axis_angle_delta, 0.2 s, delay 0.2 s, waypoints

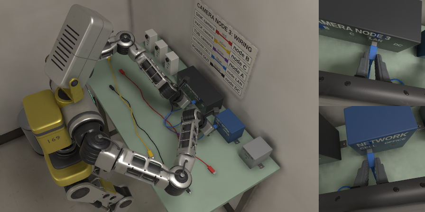R 573 -187 51, 61 4 -79, 6 -100 0, 15. L 559 -16 50, 62 4 -78, 7 -100 0, 15. Base. Camera -14 -808 1222, 29 56 -78, 89 -45 1

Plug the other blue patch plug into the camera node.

right position: 1.1 0.1 0.0; rotation: 0.72 -0.63 -0.30 0.7; gripper: 0.0
left position: 1.1 0.1 0.0; rotation: -0.39 0.79 -0.47 0.4; gripper: 0.0
base: 0.0 0.0 0.0
